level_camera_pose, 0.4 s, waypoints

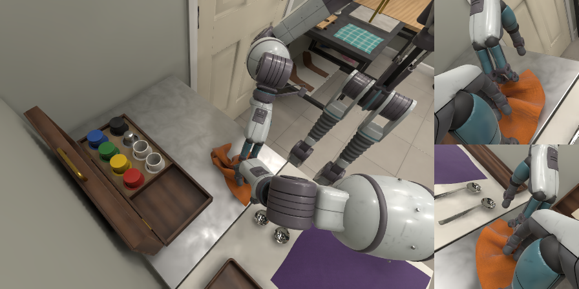R 163 604 394, 0 100 3, -36 2 -93, 61, tips 21 18 154, 30 99 155, 5 99 155. L 144 605 248, 1 100 -2, 37 -2 -93, 40, tips 21 -28 153, 30 -88 155, 6 -88 154. Base. Camera 674, 7 83 55, 100 -8 0
R541651348500600503464502407061t500500500i500500500m500500500 L536651312501600498537498407040t500500500i500500500m500500500 B500500500

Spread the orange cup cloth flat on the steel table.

R541653348501600503464503407056t500505500i500496500m500496500 L535653313501600498537498407040m500500501
